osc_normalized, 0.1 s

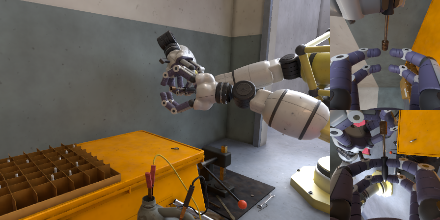R 775 -440 562, -2 66 -75, 15 -74 -65, 8, tips 30 -17 208, 29 16 209, -29 18 209, -29 -18 209. L 946 -421 584, 55 -84 2, 5 1 -100, 24, tips 30 25 211, 29 -25 210, -29 -25 210, -29 24 210. Camera 1464 440 675, -51 -84 -18, -85 52 1

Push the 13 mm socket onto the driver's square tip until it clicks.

[0.000, 0.000, 0.000, 0.000, 0.000, 0.000, 1.00, 0.000, 0.000, 0.000, 0.000, 0.000, 0.000, 0.000, 0.000, 0.000, 0.000, 0.000, 0.000, -0.038, -0.003, 0.001, 0.000, 0.000, 0.000, 0.78, 0.000, -0.022, -0.005, 0.000, 0.015, 0.000, 0.000, 0.013, 0.000, 0.000, -0.016, -0.001]
